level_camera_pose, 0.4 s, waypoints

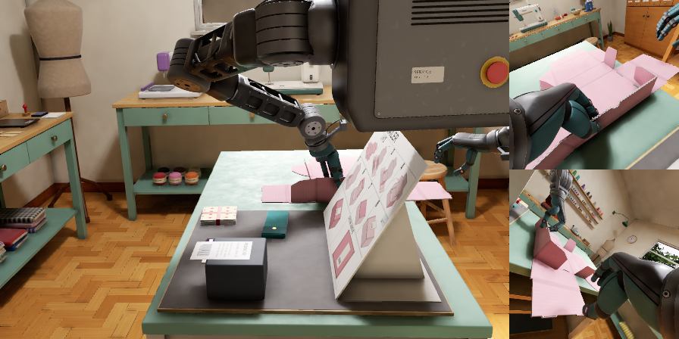R 547 463 1424, -33 85 42, -72 -51 47, 48, tips 15 16 124, 21 79 126, 4 79 125, -13 79 122. L 221 488 1361, 26 94 -23, -23 -17 -96, 0, tips 16 -39 124, 22 -53 125, 5 -52 125, -12 -48 119. Base. Camera 1362, -1 31 95, 100 3 0
R637616606467585542428449547048t500500500i500500500m500500500r500500500 L555622590526594477477483404000t500500500i500500500m500500500r500500500 B500500500

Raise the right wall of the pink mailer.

R648634598460574554434436540048t500501500 L555623589526594477477482404000t499476489i497517492m500502500r500502499
